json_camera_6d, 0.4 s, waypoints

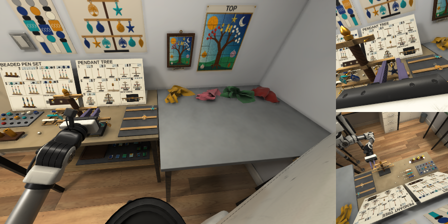R -334 -3 504, -9 -55 83, 100 -6 7, 24. Base. Camera 483, 0 -75 -66
{"arm": {"position": [-0.334, -0.003, 0.504], "rotation": [-0.012, -0.830, -0.557, 0.996, -0.060, 0.068], "gripper": 0.024}, "base": [0.000, 0.000, 0.000]}

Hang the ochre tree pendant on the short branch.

{"arm": {"position": [-0.329, 0.012, 0.489], "rotation": [-0.012, -0.849, -0.528, 0.996, -0.058, 0.070], "gripper": 0.024}, "base": [0.000, 0.000, 0.000]}
